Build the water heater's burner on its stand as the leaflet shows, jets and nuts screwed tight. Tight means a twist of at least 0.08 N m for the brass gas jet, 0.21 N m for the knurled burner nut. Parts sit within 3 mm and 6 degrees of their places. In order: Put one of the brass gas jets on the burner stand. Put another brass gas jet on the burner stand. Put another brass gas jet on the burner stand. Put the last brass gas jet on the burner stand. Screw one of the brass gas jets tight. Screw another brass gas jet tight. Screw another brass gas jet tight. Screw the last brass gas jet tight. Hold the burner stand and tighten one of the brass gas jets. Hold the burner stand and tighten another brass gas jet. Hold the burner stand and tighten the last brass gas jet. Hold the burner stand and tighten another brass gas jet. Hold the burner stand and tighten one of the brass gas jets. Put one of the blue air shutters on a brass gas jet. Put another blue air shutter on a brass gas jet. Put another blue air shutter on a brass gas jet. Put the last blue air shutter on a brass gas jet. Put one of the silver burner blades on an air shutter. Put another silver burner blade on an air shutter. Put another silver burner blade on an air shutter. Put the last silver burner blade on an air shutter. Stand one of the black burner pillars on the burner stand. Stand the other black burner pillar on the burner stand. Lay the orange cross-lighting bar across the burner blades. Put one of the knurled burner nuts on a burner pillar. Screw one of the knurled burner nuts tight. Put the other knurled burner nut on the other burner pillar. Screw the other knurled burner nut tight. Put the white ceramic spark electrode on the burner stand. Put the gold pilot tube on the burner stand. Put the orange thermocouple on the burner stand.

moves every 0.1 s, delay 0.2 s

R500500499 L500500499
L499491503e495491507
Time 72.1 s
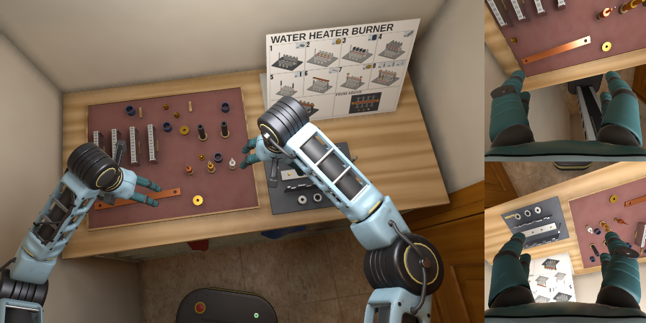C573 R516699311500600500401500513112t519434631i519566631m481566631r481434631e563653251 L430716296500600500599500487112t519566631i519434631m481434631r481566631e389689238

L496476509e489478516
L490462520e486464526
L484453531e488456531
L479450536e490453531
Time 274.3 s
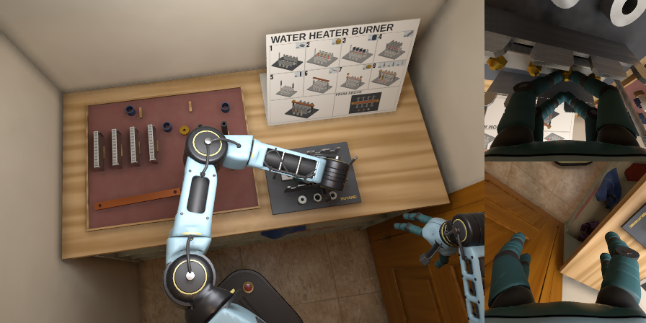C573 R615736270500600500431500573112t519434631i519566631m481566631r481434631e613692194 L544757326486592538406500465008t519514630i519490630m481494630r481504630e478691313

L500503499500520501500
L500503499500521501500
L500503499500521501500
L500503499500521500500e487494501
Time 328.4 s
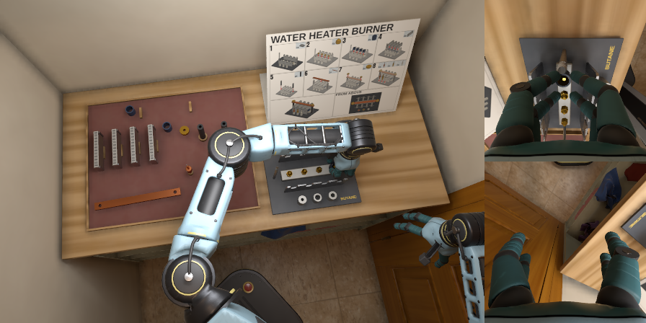C573 R615737270500600500432500573112t519434631i519566631m481566631r481434631e613692194 L568750325502600501514501401013t519515631i519485631m481485631r481515631e491688311

L463441503500489501500t499500500i500500501m500499500r500501500
L442459507499482501500i500499501
L427481509499477501500
L418500510499474501500
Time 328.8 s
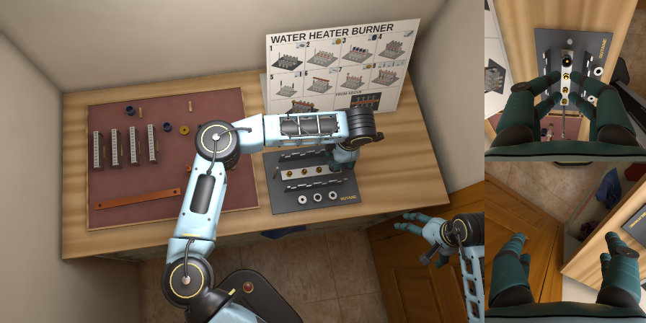C573 R615736270500600500431500573112t519434631i519566631m481566631r481434631e613693194 L561733326502600502521501402011t518514631i519486631m481487630r481513630e486682313

L414508510499473502500
L413510509499473502500e423498485
L413510509498472502500
L412510509498472501500
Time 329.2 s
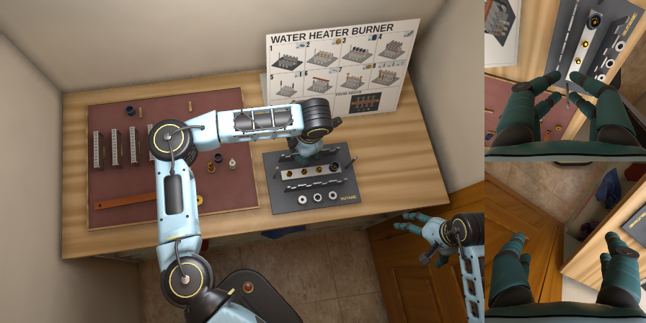C573 R614736270500600500431500573112t519434631i519566631m481566631r481434631e613693195 L535732329502600502547501412011t518514631i519486631m481486631r481513631e463681313

L412512509498472501500
L412512510499473501500
L415515509499473502500
L426527508499477502500
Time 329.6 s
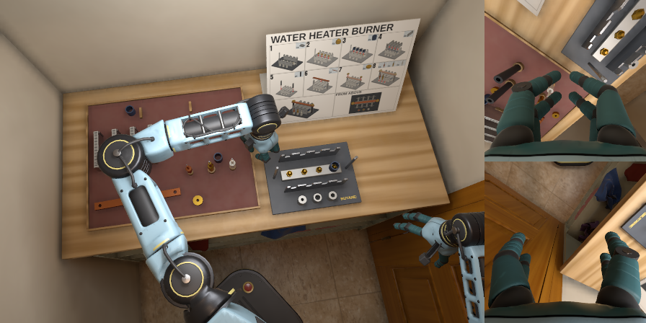C573 R614737270500600500431500573112t519434631i519566631m481566631r481434631e613692194 L504735332501600501574499433011t518514631i519486631m481486631r481513631e433680301

L441540506499481501500
L461547504499488501500
L478544501500493501500
L490531499
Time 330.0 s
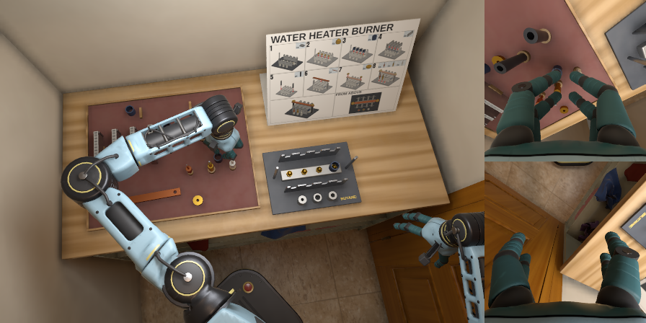C573 R614736270500600500431500573112t519434631i519566631m481566631r481434631e613692194 L484744334501600500587499451011t518514631i519486631m481486631r481513631e423678292

hold
hold
hold
hold
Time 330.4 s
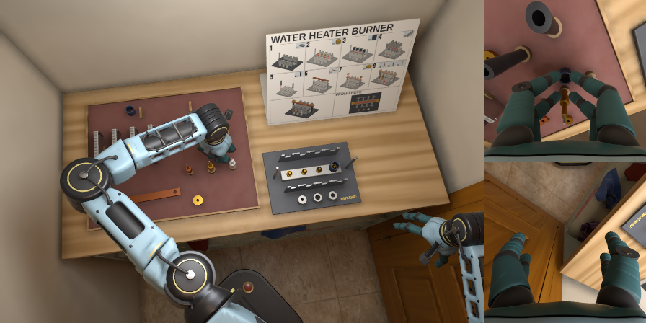C573 R615736270500600500431500573112t519434631i519566631m481566631r481434631e613692195 L481753335500600500589500454011t518514631i519486631m481486631r481513631e422678290

L499511499
L499521498
L499527498
L499524498
L500516499
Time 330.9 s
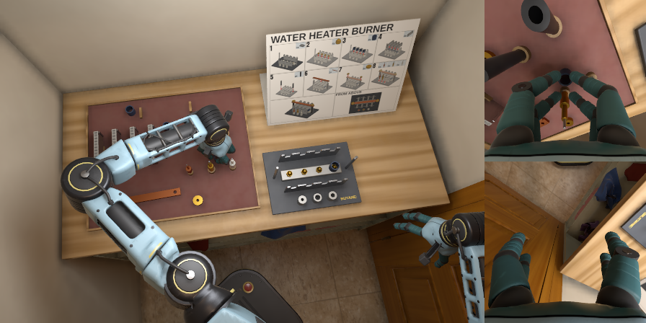C573 R614736270500600500431500573112t519434631i519566631m481566631r481434631e613692195 L480757334500600500589500454011t518514631i519486631m481486631r481513631e423679291

hold
hold
Lt501496500i500506499m500504500r500496500
hold
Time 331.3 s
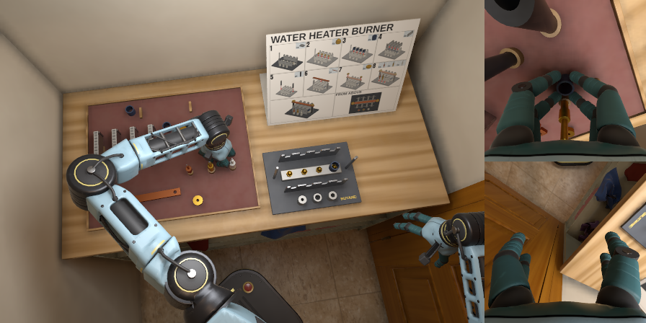C573 R614736270500600500431500573112t519434631i519566631m481566631r481434631e613692195 L480762334500600500589500454011t518514631i519486631m481486631r481513631e424679292

Lt500496500i500505500m500504500r500496500
Lt500496500i500504500m500504500r500496500
Lt500496500i500504500m500504500r500496500
Lt500495500i500504500m500504500r500495500
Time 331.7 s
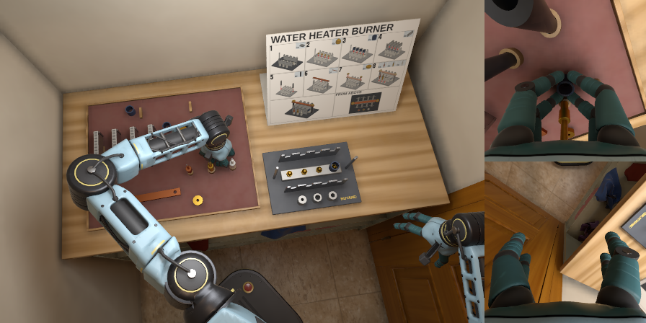C573 R615736270500600500432500573112t519434631i519566631m481566631r481434631e613692195 L481762335500600500589500454002t519510631i519491631m481490631r481510631e424679292

Lt500498500i500502500r500497500
Lt500496498i500507497m500506497r500494497
L499501499t500495497i500509496m500508496r500492496
Lt500495498m500507497
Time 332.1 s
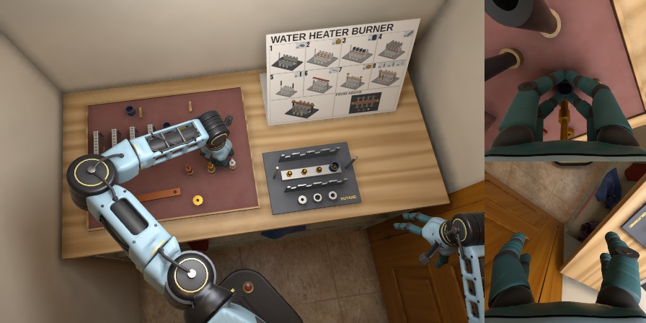C573 R615736270500600500431500573112t519434631i519566631m481566631r481434631e613692195 L481762334500600500589500454000t519507631i519492632m481492631r481508632e424679292

hold
hold
L500483498
L502465498500501499500
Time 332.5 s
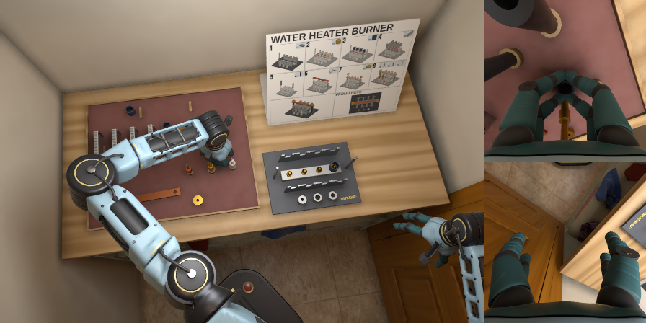C573 R615736270500600500431500573112t519434631i519566631m481566631r481434631e613692195 L480762335500600500589500454000t519506631i519493631m481494631r481507631e423679292

L507443498500503499500e492499493
L516432496500506500500
L534435494500512500500
L551447491500519501500
